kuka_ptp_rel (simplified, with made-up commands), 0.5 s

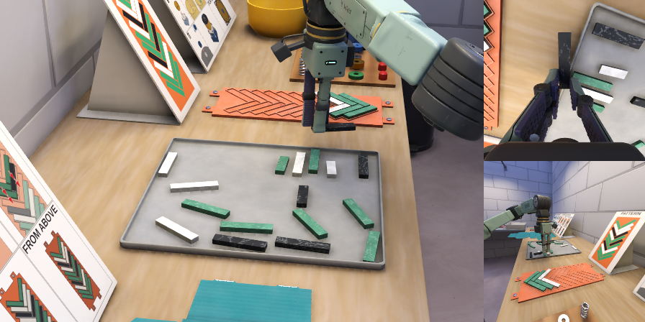R joints -58 110 71 120 64 92 -85, 610 -58 62, 3 -4 -100, -31 95 -5, 14. Torso joints 544. Base. Camera 564 1111 586, 13 -88 -46, -99 -15 1

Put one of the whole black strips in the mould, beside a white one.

PTP_REL {A1 20.09, A2 -1.18, A3 3.83, A4 -5.57, A5 7.78, A6 -1.16, A7 -37.02}
GRIP(0.5)
